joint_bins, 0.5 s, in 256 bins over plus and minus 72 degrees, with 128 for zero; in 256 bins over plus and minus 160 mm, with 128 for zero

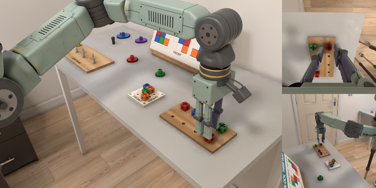R joints -31 109 89 102 72 87 6, 688 -182 59, 0 0 -100, -97 -23 0, 31. Torso joints 560. Camera 369 -553 475, 30 78 -55, 91 -41 -8

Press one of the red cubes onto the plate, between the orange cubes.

129 126 130 129 130 126 127 66 128
